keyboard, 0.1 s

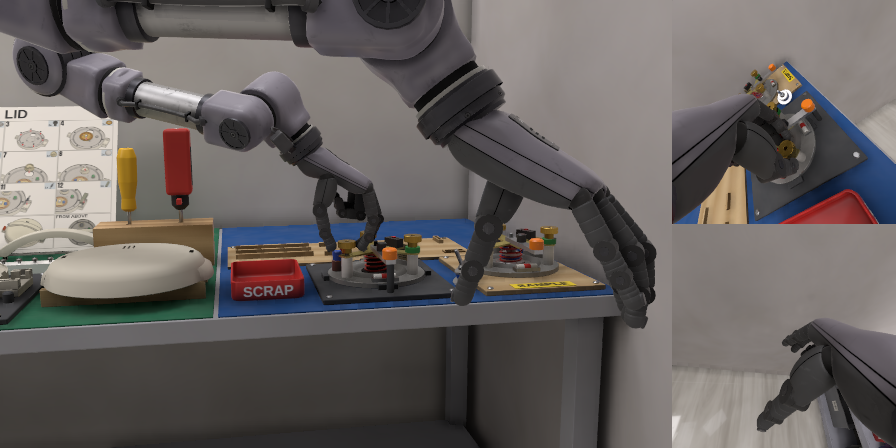R 151 140 492, 0 100 0, 95 0 -30, 96, tips 15 -12 123, 26 105 124, 5 106 125, -16 106 122, -40 102 103. L 13 192 971, 0 100 1, -99 0 -14, 28, tips 15 -25 124, 22 -68 125, 5 -68 125, -11 -40 65, -27 -38 59. Base. Camera 253, 0 17 99, 100 1 0

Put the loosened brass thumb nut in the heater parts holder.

L> e11 x1
